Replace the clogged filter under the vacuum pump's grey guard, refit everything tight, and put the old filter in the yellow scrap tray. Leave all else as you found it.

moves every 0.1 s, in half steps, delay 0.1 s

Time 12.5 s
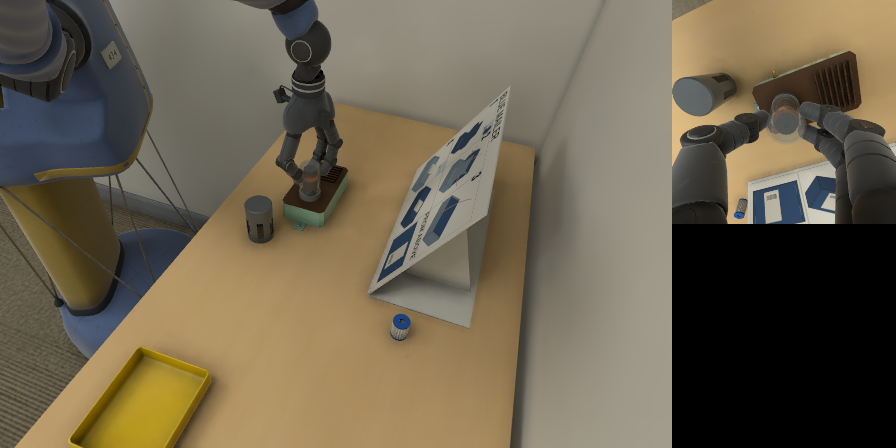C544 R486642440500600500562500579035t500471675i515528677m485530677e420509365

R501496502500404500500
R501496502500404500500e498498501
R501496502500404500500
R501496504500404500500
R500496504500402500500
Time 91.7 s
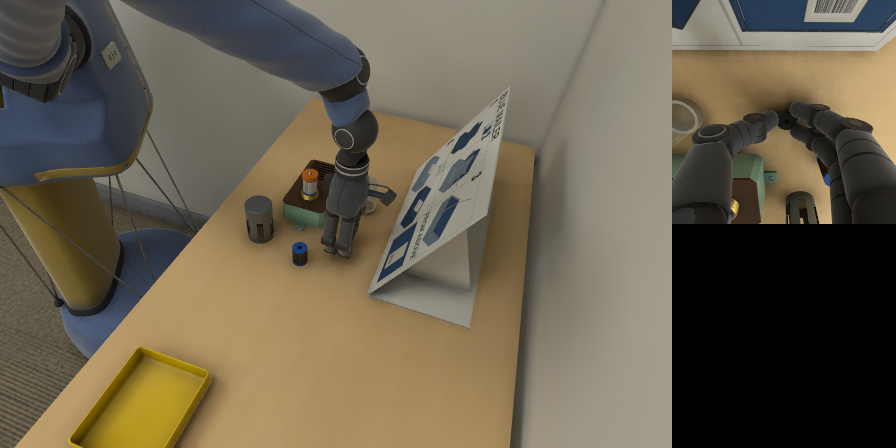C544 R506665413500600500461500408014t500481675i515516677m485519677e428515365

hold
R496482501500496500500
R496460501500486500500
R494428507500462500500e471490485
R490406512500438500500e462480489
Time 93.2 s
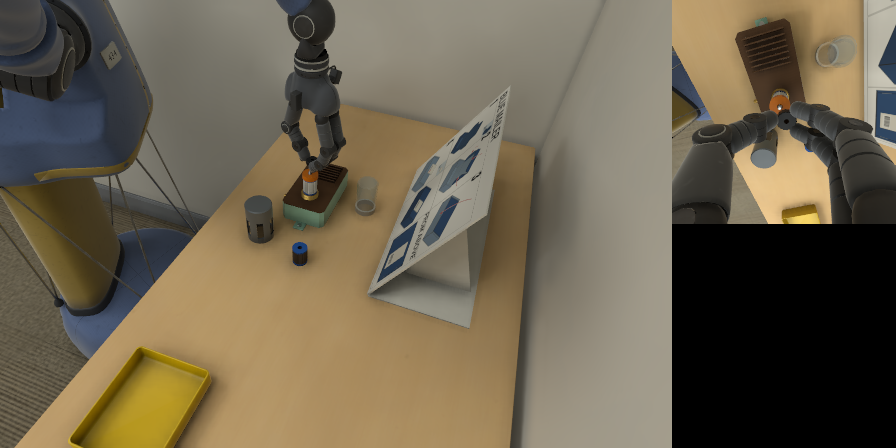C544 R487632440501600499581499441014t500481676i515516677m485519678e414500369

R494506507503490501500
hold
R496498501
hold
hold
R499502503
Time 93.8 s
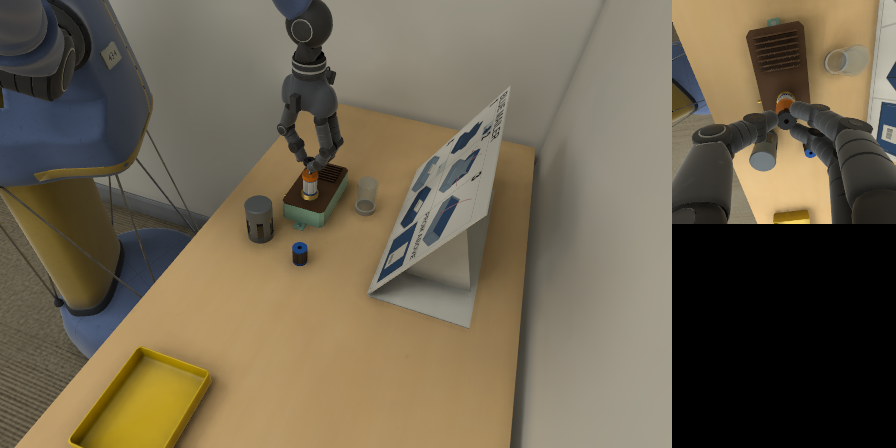C544 R486634441500600500584500446014t500481676i515516677m485519678e415501369

R501508502
R498512501
R498514501
R498512501
R499508503
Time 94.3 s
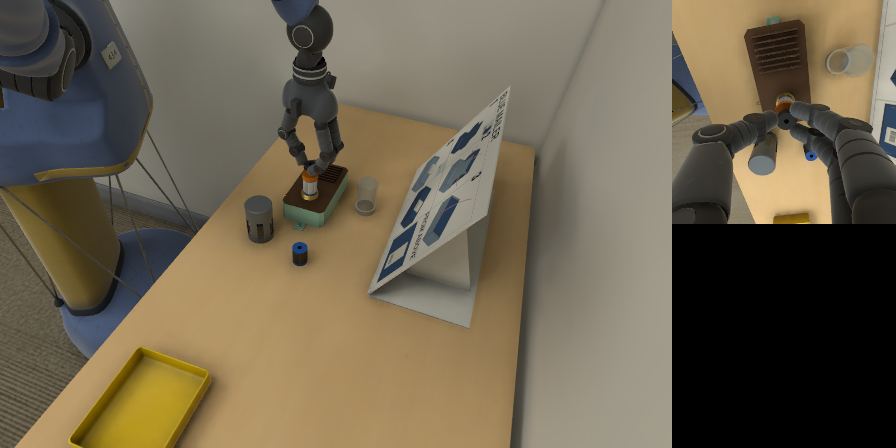C544 R486637441500600500584500446014t500481676i515516677m485519678e417502369

R497502503
hold
hold
R499498503500530500500t500516493i500490496m500485494
R499498503500562500500t500523489i500485494m500480492
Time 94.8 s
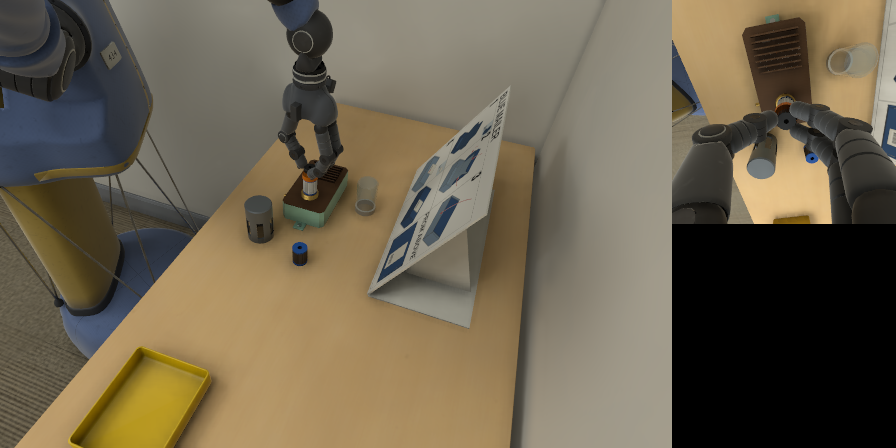C544 R486638441500600500584500446014t500481676i515516677m485519678e417502369

R499498503500582500500i500485494e508518486
R499496503500590500500t500523489i500485494m500480492
R499496503500594500500
R499498503500596500500e509524484
R498496501500598500500e513538473
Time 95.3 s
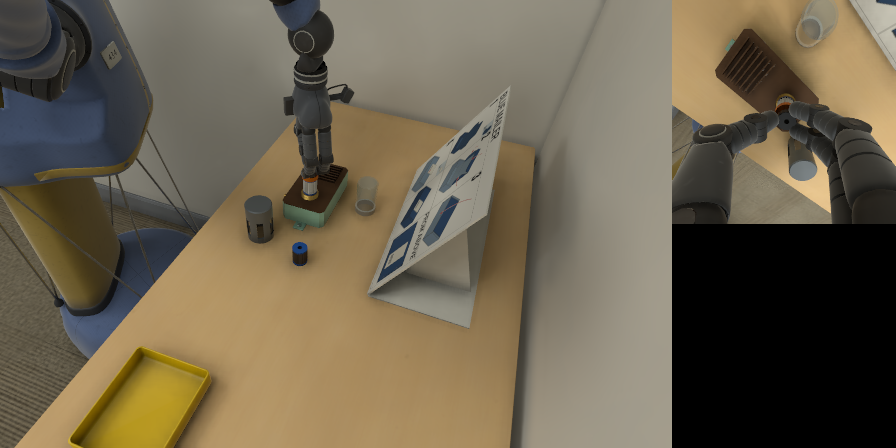C544 R487638441500600500527500404012t500482675i515515677m485518677e419505367

R498496501500596500500
R498498501500596500500e508524482
R496496501500596500500
R496496501500596500500
R496498501500596500500e504520488
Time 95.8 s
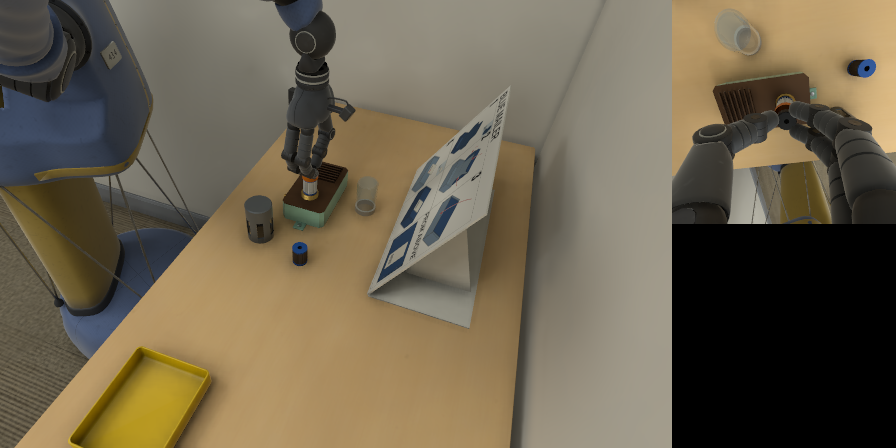C544 R487638441500600500441500420012t500482675i515515677m485518677e421511363

R494498502500596500500
R494498502500596500500
R494498502500596500500e506518487
R494498502500596500500
R494498502500596500500
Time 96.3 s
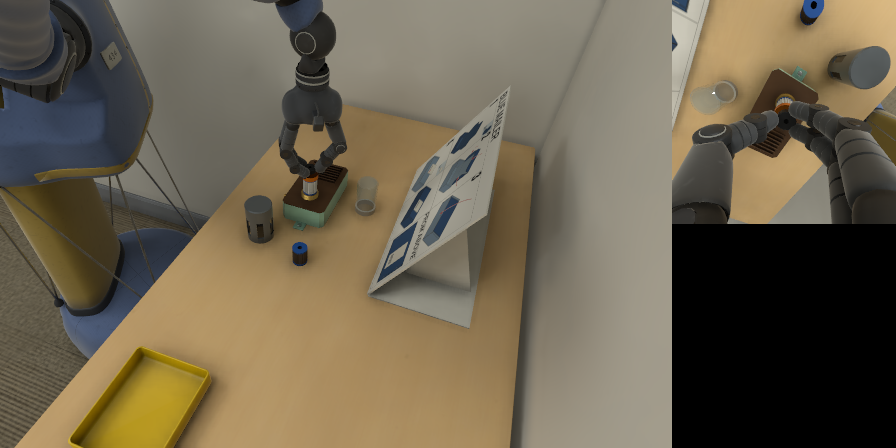C544 R487638440500600500400500496012t500482676i515515677m485518677e421514361

R494498502500596500500e505520490
R495498504500594500500
R495498504500596500500
R495498504500596500500e505516490
R495498504500596500500
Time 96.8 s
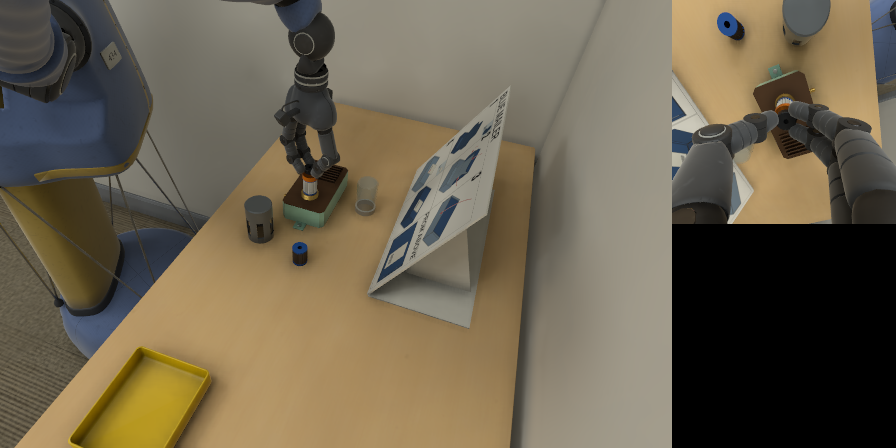C544 R487639440500600500435500576012t500482676i515515677m485518677e422517359

R495498504500596500500e505518490
R496498506500596500500
R496498506500596500500
R496498506500596500500e505516492
R496498506500596500500i500487495m500480492
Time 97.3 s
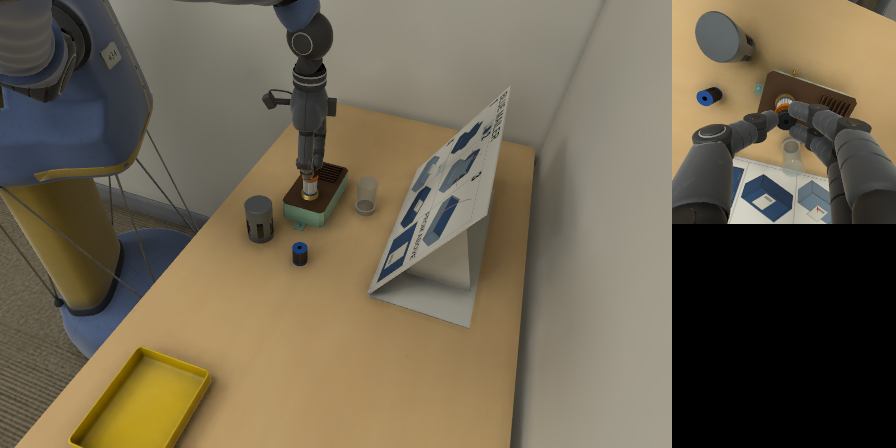C544 R486639440500600500518500598012t500482676i515515677m485518677e422519357

R498498505500594500500
R498498505500594500500e506516493
R498498505500596500500
R498498505500594500500
R498498505500584500500e504514494
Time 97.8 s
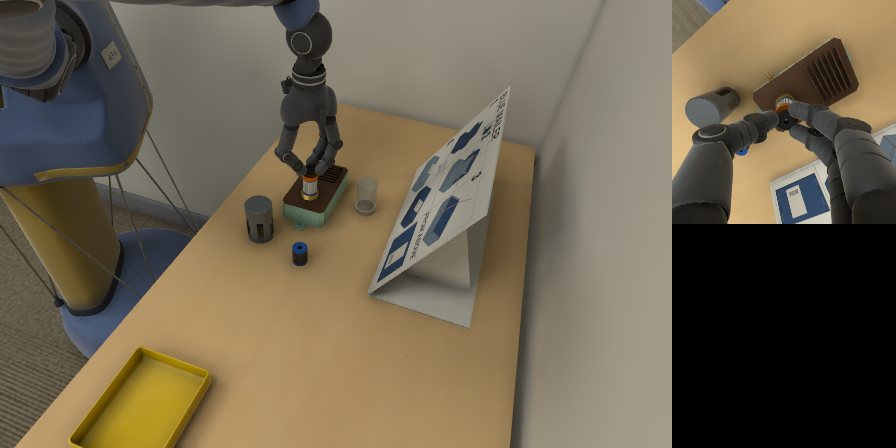C544 R486639440500600500588500547012t500482675i515515677m485518677e423522356

R498498505500566500500t500515494i500491497m500486495
R499498503500538500500t500504499i500498499m500497499
R499498503500514500500t500499500i500501500m500501500
Rt500498500i500502500m500502500
Rt500497500i500503500m500503500
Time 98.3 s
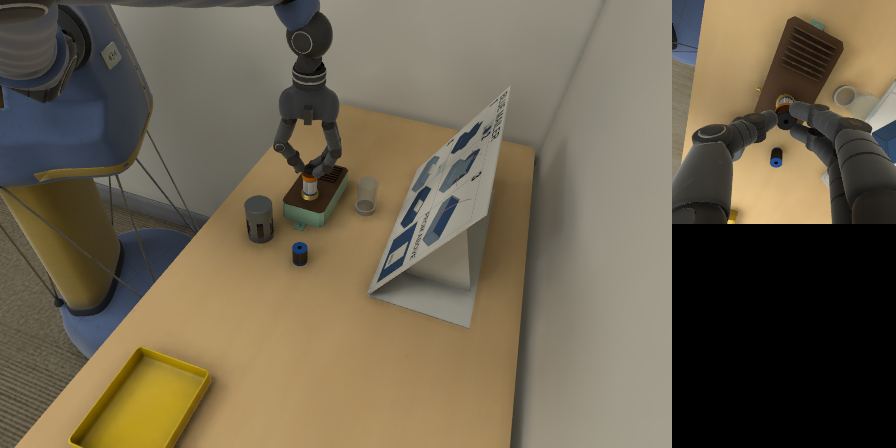C544 R486638441500600500600500500015t500480676i515516677m485519678e424523356

Rt500495500i500507500m500505500
Rt500494500i500509501m500505500
Rt500496500
R496496501500486500500
R496496500500458500500i500501500
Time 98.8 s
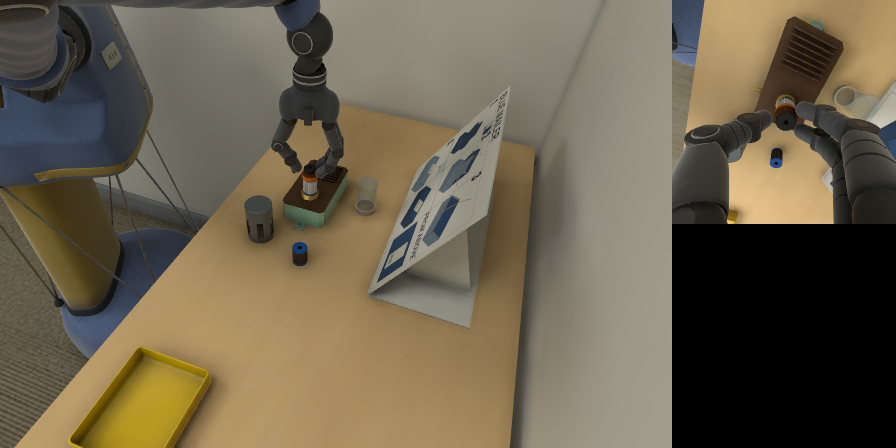C544 R486639441500600500600500500029t500473676i515524678m485525678e424523356

R497498499500432500500e499502496
R500498500500414500500
R500498500500406500500
R500496500499406498500e487470516
R500496500499404498500
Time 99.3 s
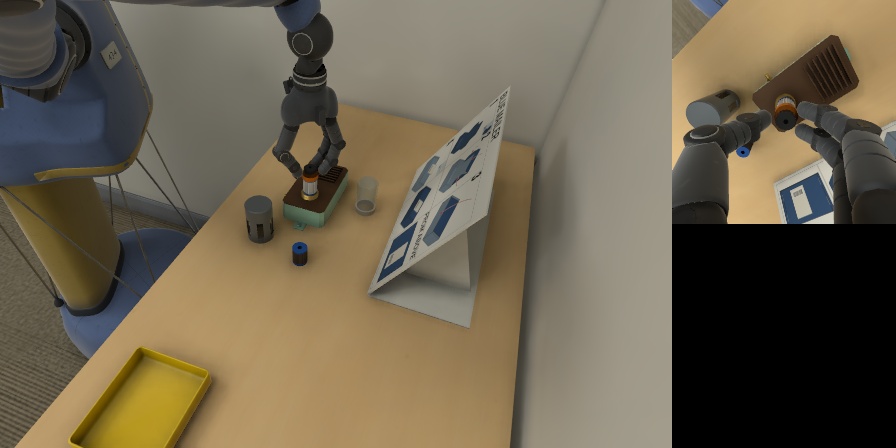C544 R486639440500600500581500559030t500473676i515525678m485526678e423521356

R500494500500404500500
R500498500500406500500
R501498502500404500500e501498502
R501498502500406500500e505510496
R501498502500408500500
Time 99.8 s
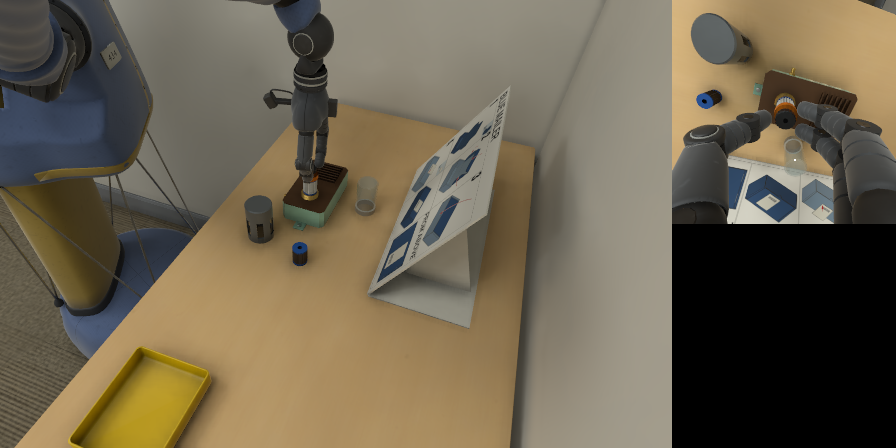C544 R487639440500600500505500600030t500473676i515525678m485526678e421515360

R501496502500408500500e500500500
R500494504499408498500
R500498504499406498500
R499498503500404500500e502494506
R500498504500404500500
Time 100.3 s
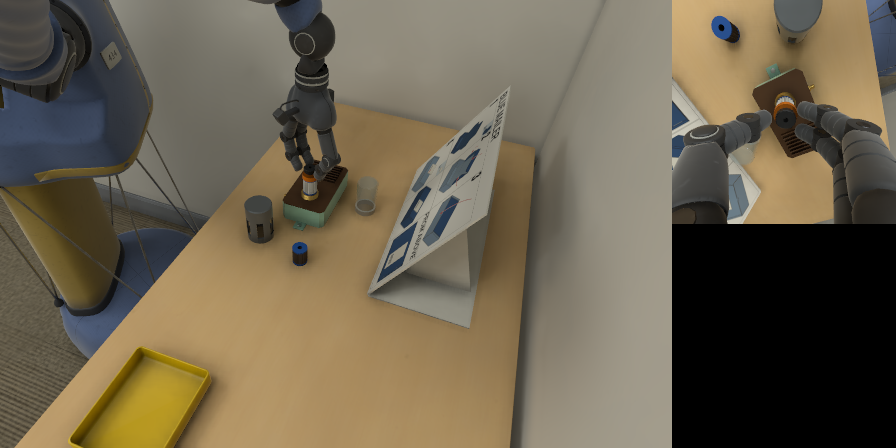C544 R487639440500600500427500568030t500473676i515525678m485526678e421514361

R500498504500406500500
R499496503500406500500e500496504
R497496503499404498500
R498498505499404498500
R498496505500402500500
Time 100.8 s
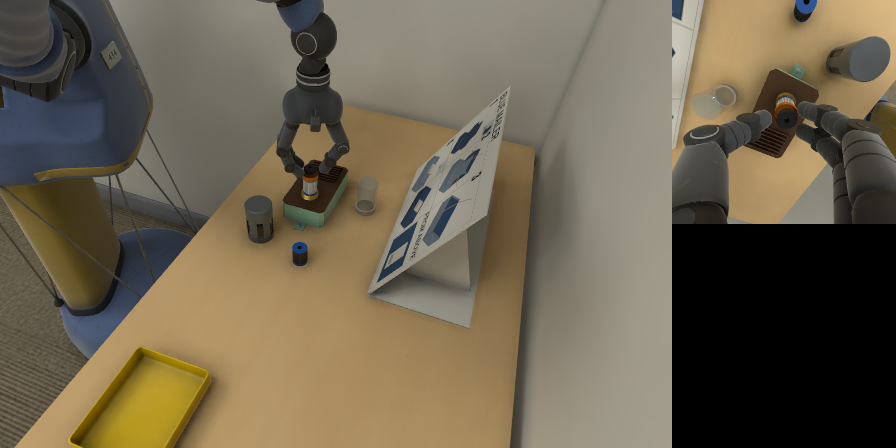C544 R487639441500600500401500486030t500473676i515525678m485526678e421511363

R497496503500402500500e497496503
R497496503500400500500
R495498504500400500500
R495498504500402500500e497494503
R494498502500404500500
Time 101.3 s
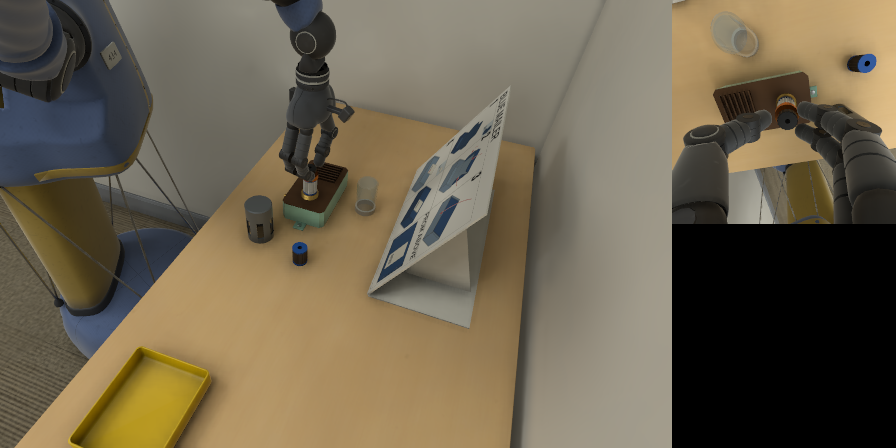C544 R487639441500600500451500413030t500473676i515525678m485526678e420507367

R496496501500406500500
R496496501500406500500
R494496502500406500500t500503500i500497500m500497500e499502496
R494498500500414500500t500511500i500489500m500489500e505530474
R496500500500426500500m500489500e507530474
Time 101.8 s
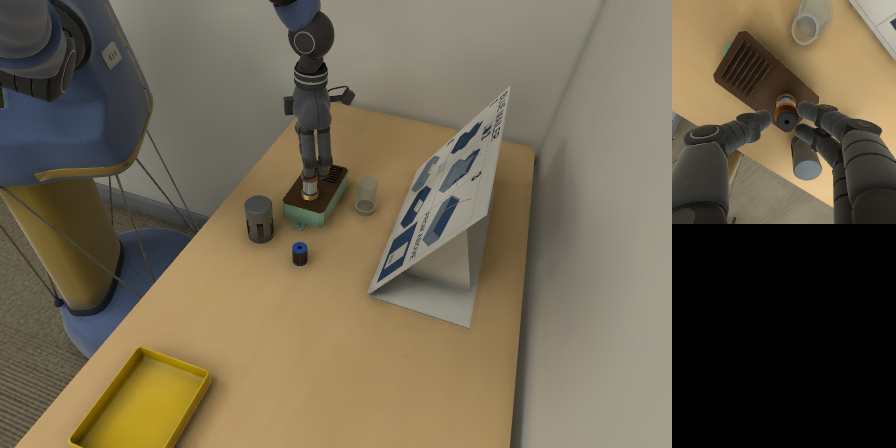C544 R487639442500600500537500407029t500474676i515525678m485525678e419504369

R497498499500454500500t500502500i500499500m500498500
R497496503500488500500t500507496i500496497m500496497
R498498505500528500500t500517491i500489494m500489494
R500498504500560500500t500519491i500486494m500486494e503500501
R501496502500580500500t500517492m500485494
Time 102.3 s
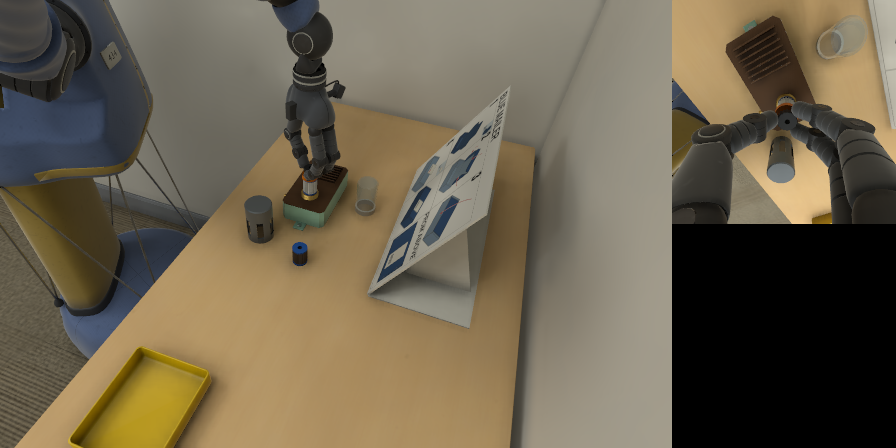C544 R486639441500600500560500420014t500482675i515518677m485519677e420507366

R501494502500590500500t500519491i500486495m500483493
R501496502500594500500
R501496502499596498500t500521491i500484495m500481493
R499496503499596498500
R499496503500596500500e505520485
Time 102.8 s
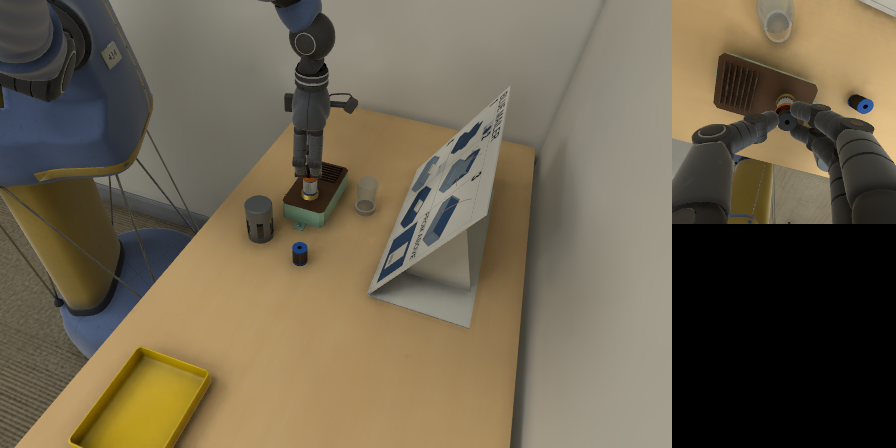C544 R487639441500600500483500402013t500483675i515516676m485519677e420508366

R498496501500598500500
R498496501500600500500
R498496501500600500500e504522483
R498496501502600499500
R496498501502598499500
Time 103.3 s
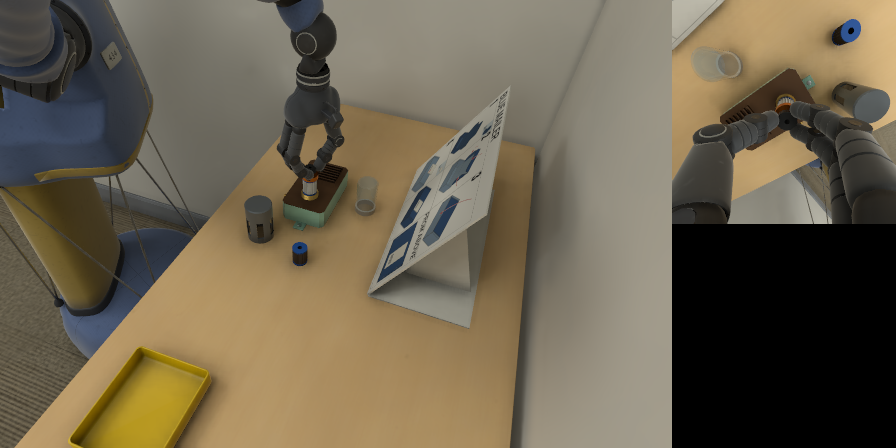C544 R488639441500600499411499454013t500483675i515516677m485519677e422511363

R496498501500596500500
R497496503500596500500e506518487
R497498503500596500500
R496498501499596498500
R497498503499596498500
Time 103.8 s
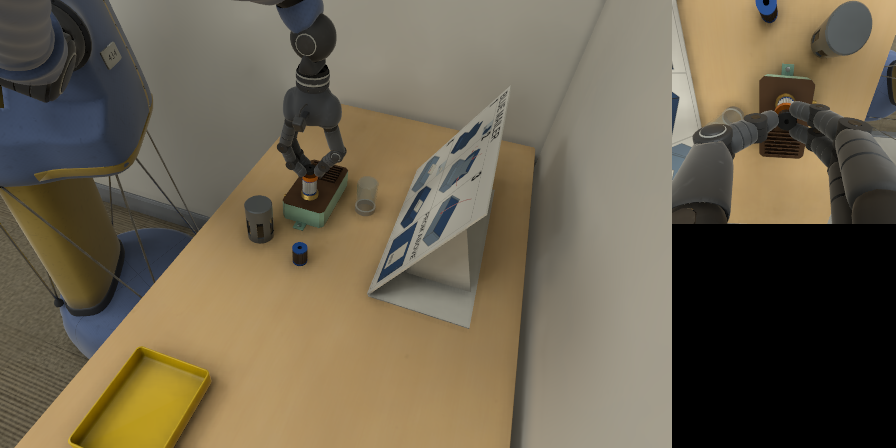C544 R487639440500600500409500541012t500482676i515516677m485518677e422515361

R497498503500594500500e502522484
R497498503500596500500
R497498503500596500500
R495498504499594498500
R495498504499594498500e503520486
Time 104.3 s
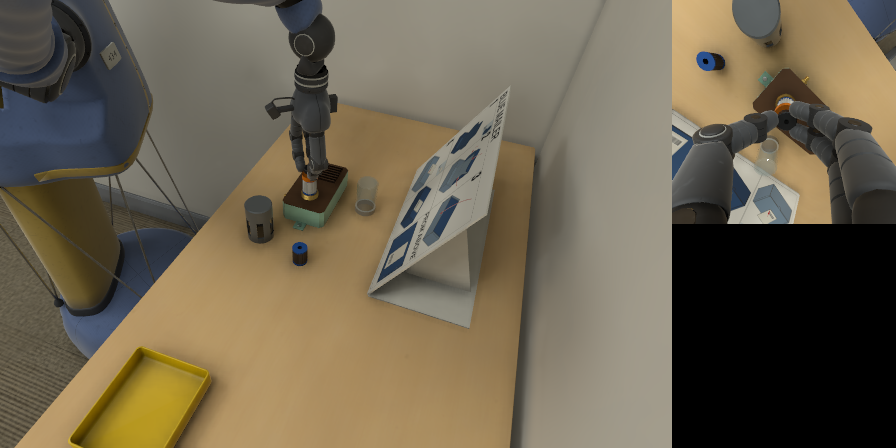C544 R487639440499600500474500597012t500482676i515516677m485518677e422518359

R497498503500596500500
R497498503500596500500t500522489i500487494
R498498505499596498500
R498498505499596498500e503516490
R498498505500594500500
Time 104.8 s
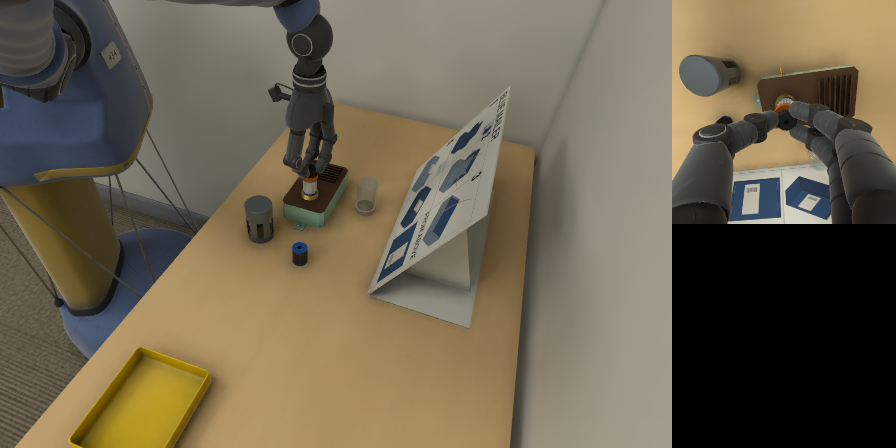C544 R486639440500600500559500581012t500482676i515515676m485518677e423520357

R498498505500594500500
R498498505500588500500e505514492
R498498505500580500500t500520490i500488495m500484493
R497498503500554500500t500509496i500495498m500492497
R497498503500524500500t500499500i500501500m500500501
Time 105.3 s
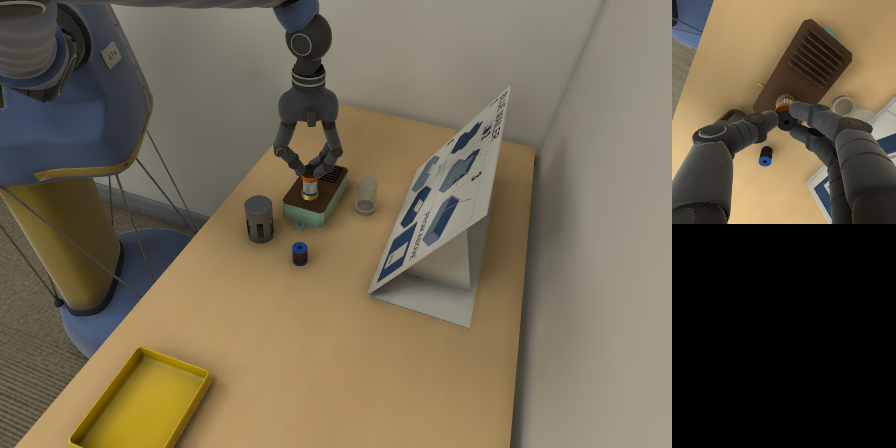C544 R486639441500600500599500511012t500482675i515515676m485518677e424522356

Rt500498500i500501500m500501500
R498498501500502500500t500497500i500503500m500502500
Rt500497500i500504500m500503499
Rt500495501i500507501m500505500
Ri500508502m500505500
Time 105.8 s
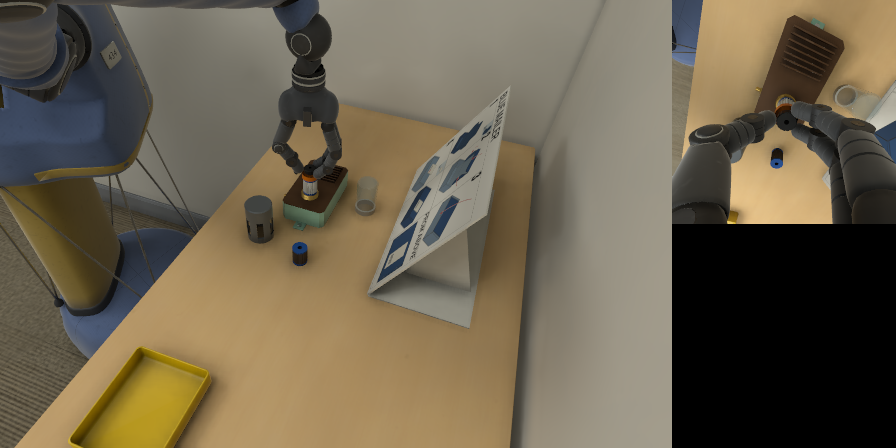C544 R486639441500600500600500499019t500478676i515518676m485521678e424523356

R498496501500486500500t500496500m500503500
R498496501500456500500t500498500i500502500m500501500
R498496501500430500500e497502497
R498498501500414500500
R500498500500408500500
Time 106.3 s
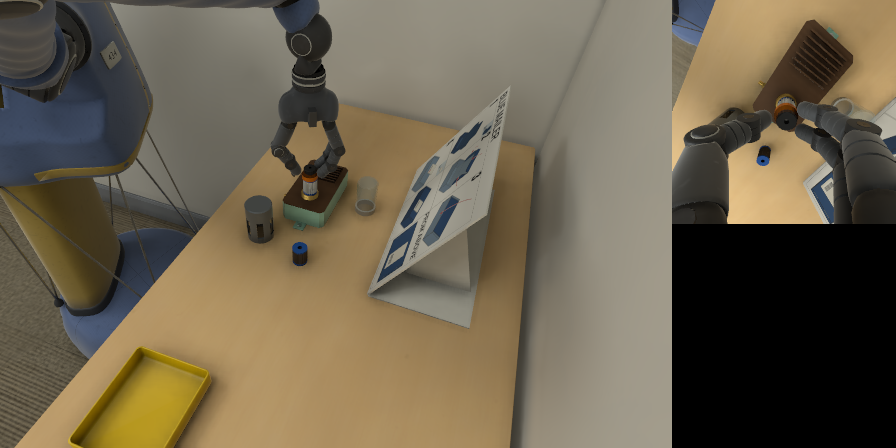C544 R486639440500600500596500528029t500474676i515525678m485526678e423522356

R500496500500404500500i500500501e492482507
R500496500500404500500
R500496500499406498500
R500498500499406498500
R500498500498404501500e501496504
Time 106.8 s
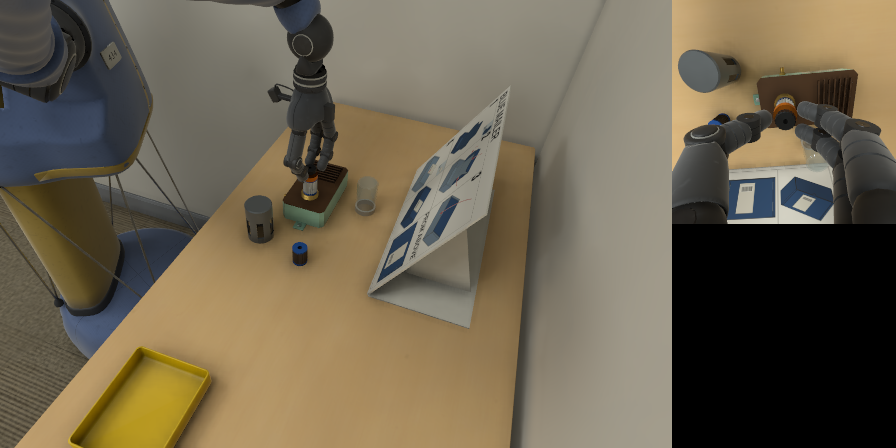C544 R486639440500600500540500592030t500473676i515525678m485526678e422518358

R501496502498404501500
R501496504500404500500
R500496504500406500500
R499496503500406500500e501496502
R501498504500404500500
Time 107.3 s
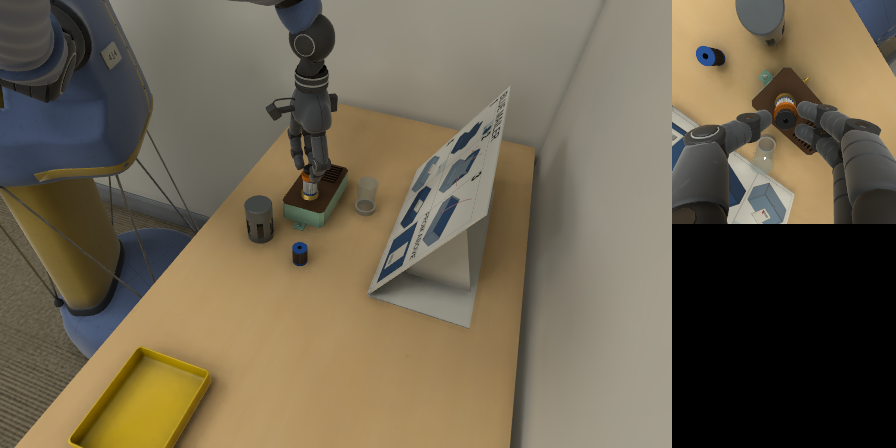C544 R487639440500600500454500589030t500473676i515525678m485526678e421514361

R501498504500404500500
R500496504500406500500
R497496503499406498500e496498501
R497498503499406498500
R500498504500404500500
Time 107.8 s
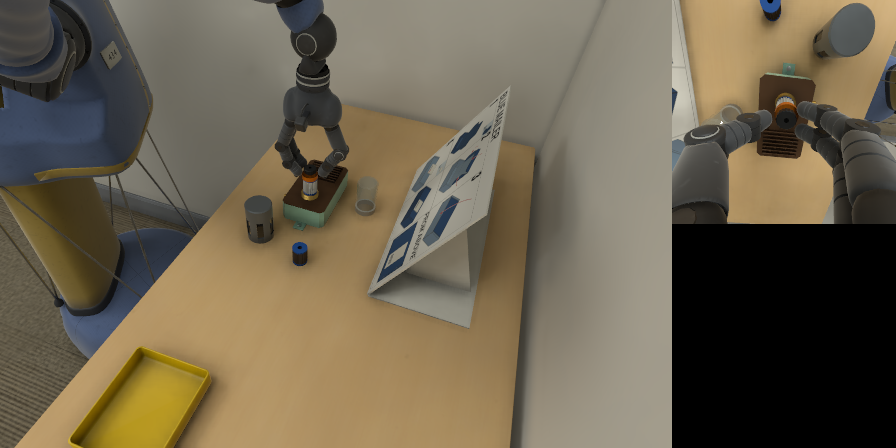C544 R487639441500600500402500520030t500473676i515525678m485526678e421511363

R500496504500402500500
R497496503500402500500e497494503
R495496504500402500500
R495496504500402500500
R495496504500400500500e497494503
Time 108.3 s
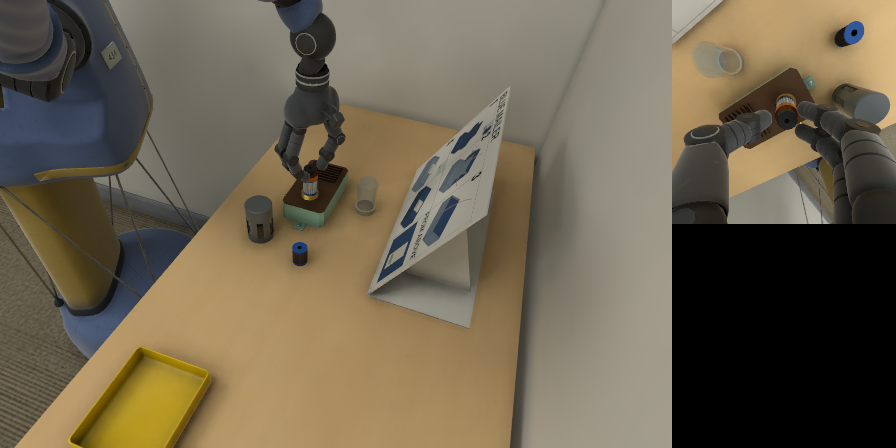C544 R487639441500600500424500435030t500473676i515525678m485526678e420508366

R495498504500402500500
R496498501500404500500
R496496501500406500500
R494496502500406500500e496494501
R494498502500406500500t500504501i500494500m500496501e500504494
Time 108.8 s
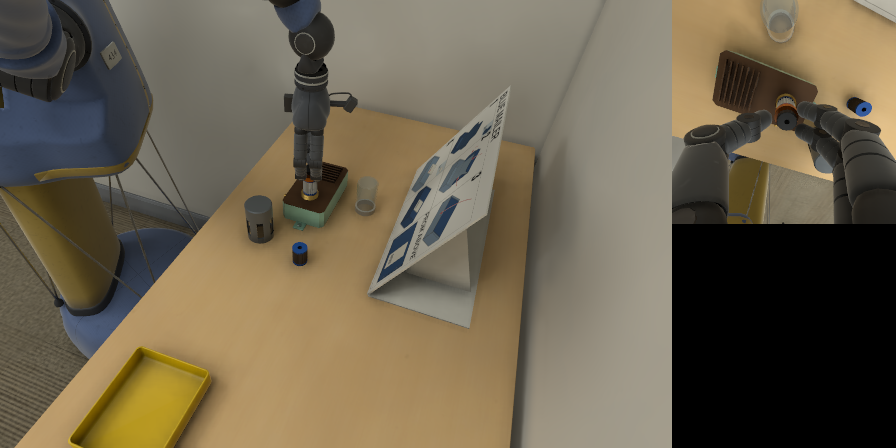C544 R487639441500600500504500400030t500473676i515525678m485526678e419504369

R496498500500414500500t500511501i500488500m500489501e506528476
R496498500500428500500t500511500i500493500m500489500
R498498501500460500500t500507497i500494498m500495498
R497496503500492500500t500512494i500490496m500493496e502508495
R499498503500530500500i500490496e505514490
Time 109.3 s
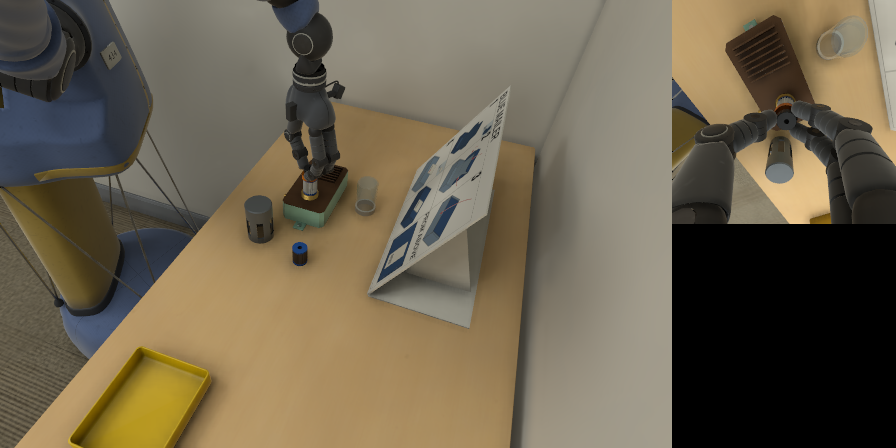C544 R486639441500600500567500425016t500480677i515518679m485519679e419506367

R501496502500562500500m500491496e502502499
R501496502500582500500t500515493i500488495m500488495
R500496504500592500500t500519491i500486494m500485494
R499496503500596500500t500521490i500484493m500483493
R499496503500596500500t500521489i500482492m500482492
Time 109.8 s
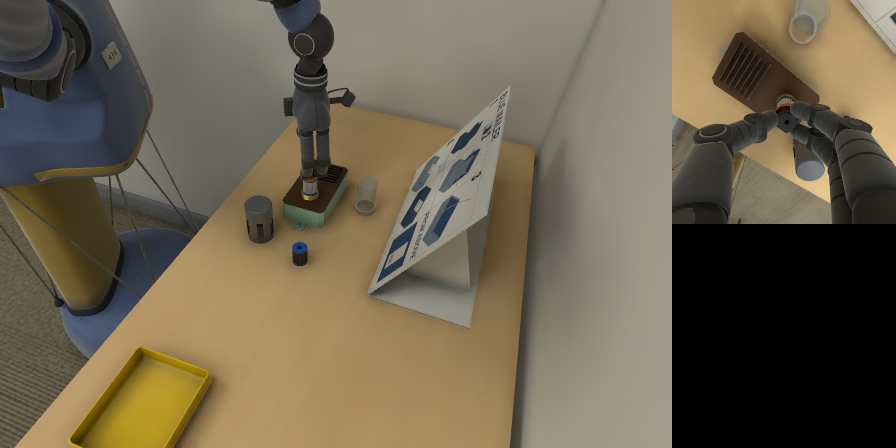C544 R487640441500600500517500401014t500482676i515517678m485519678e420507366

R499496503500596500500
R499496503500598500500
R498496501500600500500e506524481
R498496501502598499500
R498496501501598497500
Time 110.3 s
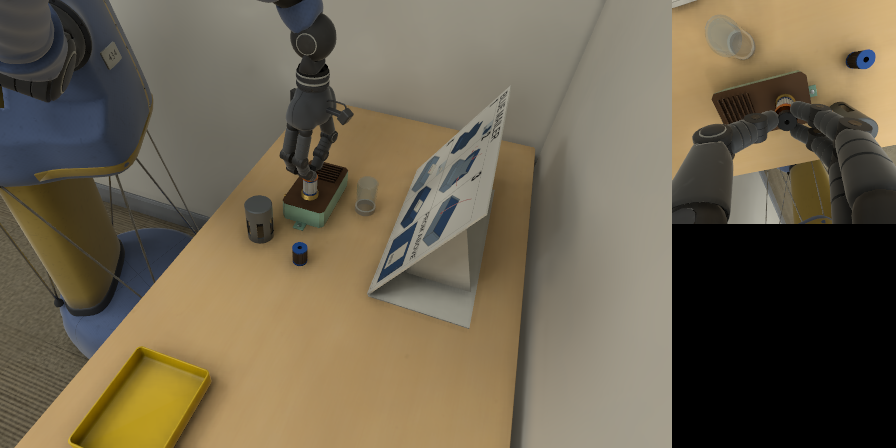C544 R487640441500600499432499426013t500482675i515517678m485519677e421509365

R496496501499600498500
R497496503500598500500e504522481
R499496503502596499500
R496496501501596497500
R496496501499596498500
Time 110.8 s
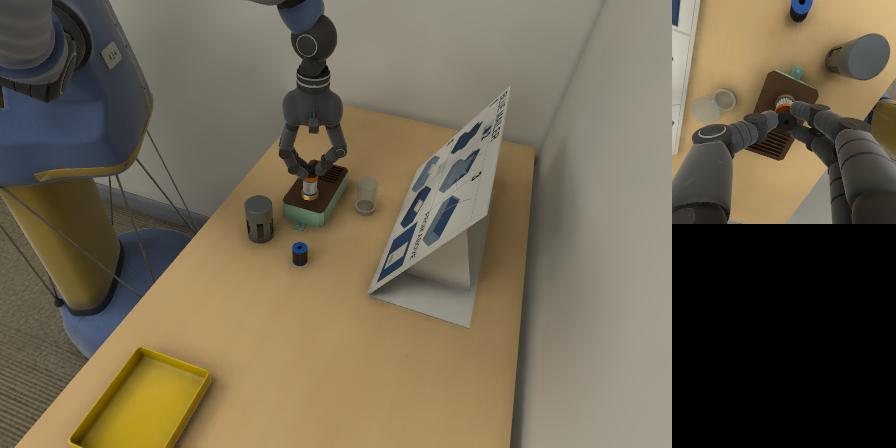C544 R487640440499600500400499508013t500482675i515516677m485519677e422513362

R497496503499594498500
R497496503501596497500e500522483
R496496501501596497500
R496496501499596498500
R497496503499596498500e505516490
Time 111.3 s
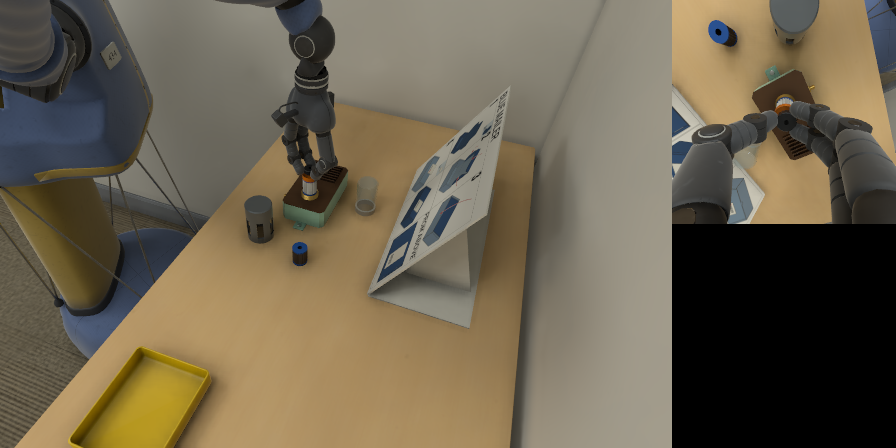C544 R487640440500600500443500582013t500482675i515516677m485519677e422516359

R497496503499596498500
R497496503500594500500
R497496503500596500500e503516492
R497496503497596499500
R497496503497596499500
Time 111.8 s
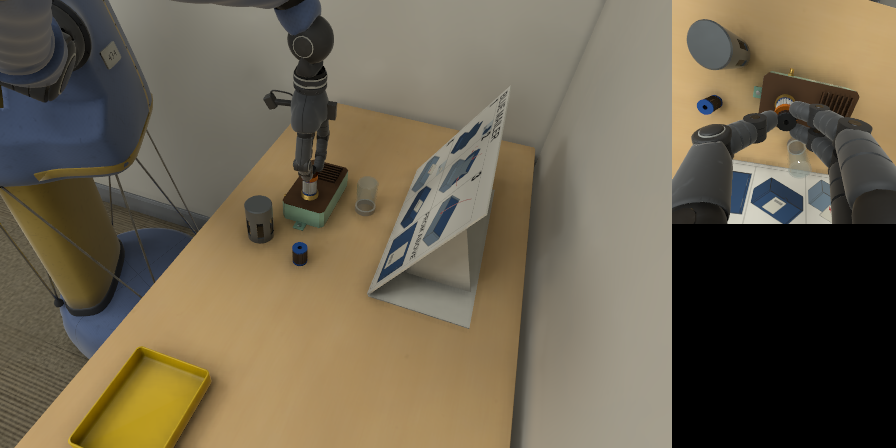C544 R486640440500600501529499596013t500481675i515516677m485518677e422519357

R497496503498596501500e505514492
R497496503500594500500
R497496503500594500500
R497496503498588501500
R497496503498580501500t500519492i500486495m500485495e508510499
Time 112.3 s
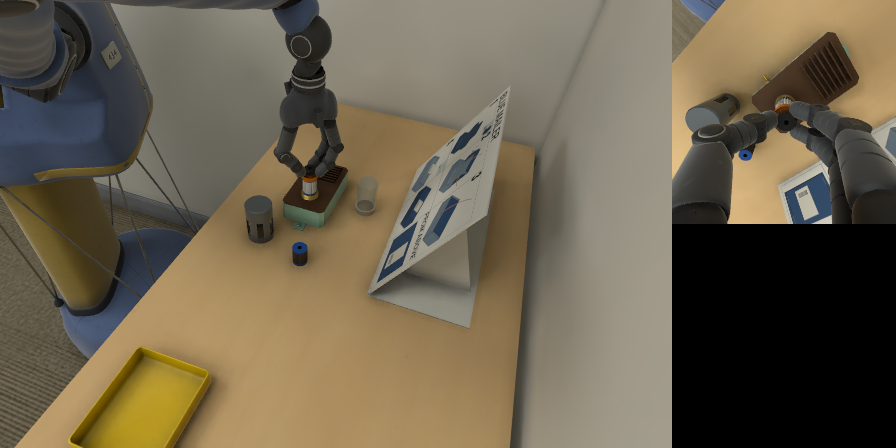C544 R486640440500600501592499539013t500482675i515516677m485519677e423522356

R497496503498552501500t500508497i500494498m500494498
R496496501500522500500t500499500i500501500m500501500
Rt500498500i500502500m500502500
Rt500497500i500503500m500503500
R499496503t500496500i500503500m500503500
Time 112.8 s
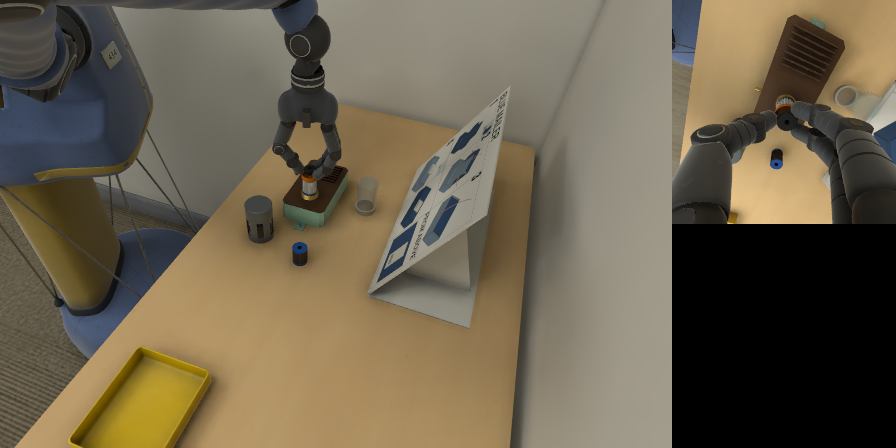C544 R486640441501600500600499500017t500480676i515518678m485521678e424523355

Ri500503500m500503500
Rm500501500
R498498501498486501500t500498500i500504500m500501500
R498498501498458501500m500501500
R498496501500432500500t500498500i500503500m500502500e497504497
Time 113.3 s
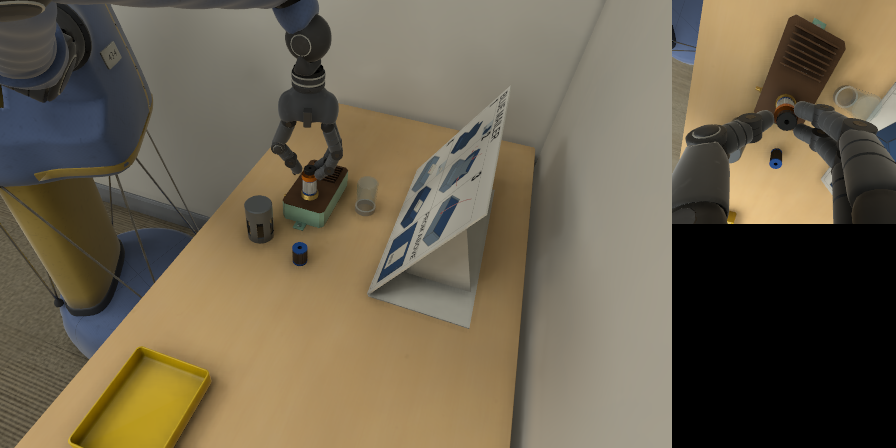C544 R486640440500600500600500504025t500476676i515522678m485524678e424522356

R497496499500416500500t500498501
R499498498500408500500
R500498500500404500500e498498501
R500496500500404500500
R500496500500404500500
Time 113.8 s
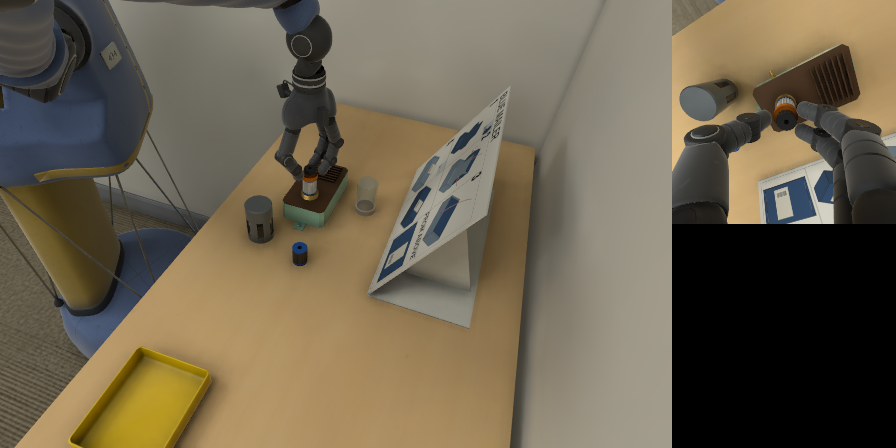C544 R486640440500600500569500572030t500473677i515525678m485525678e423521357

R501496502500402500500e501496502
R501496502500402500500e499488509
R501498502500404500500
R501496502499404498500
R501496502499404498500
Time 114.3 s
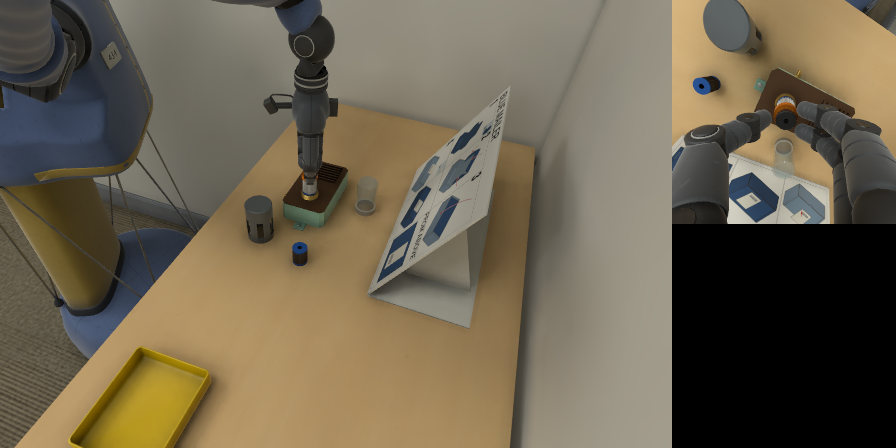C544 R487640440500600500486500599030t500473677i515525678m485525678e422517359

R501496502500406500500
R500498504500404500500
R500498504500404500500
R499496503500404500500e500494506
R500496504500404500500
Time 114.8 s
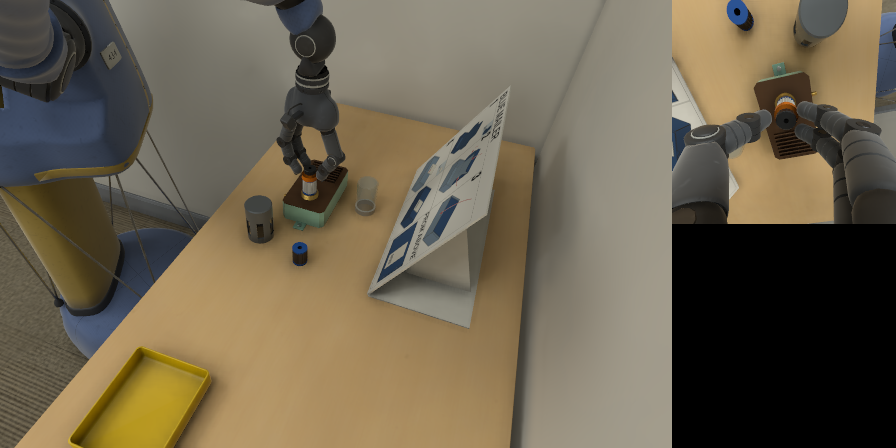C544 R487640440500600500410499543030t500473677i515525678m485525678e421512363

R500496504499404498500
R498496505499404498500e500494504
R497496503500404500500
R497498503500404500500
R497498503500402500500
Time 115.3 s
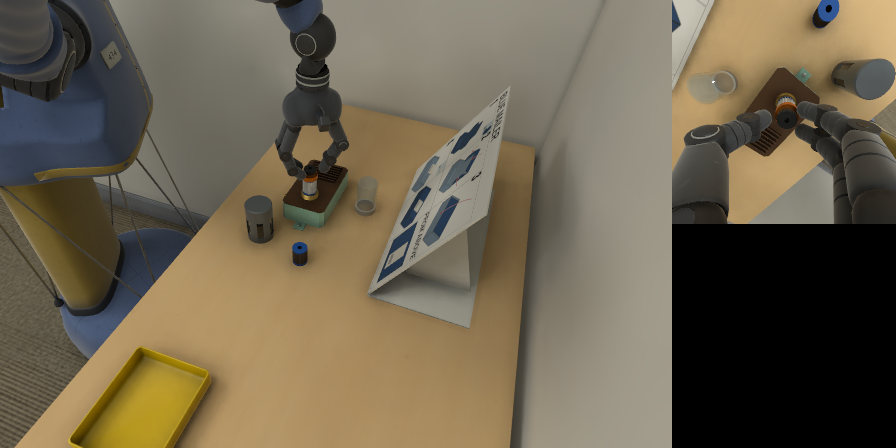C544 R487639441500600500406500465030t500473677i515525678m485525678e421509365

R495496504500402500500e497496503
R495496504500404500500
R495498504500404500500
R495498504500404500500
R496496501500404500500
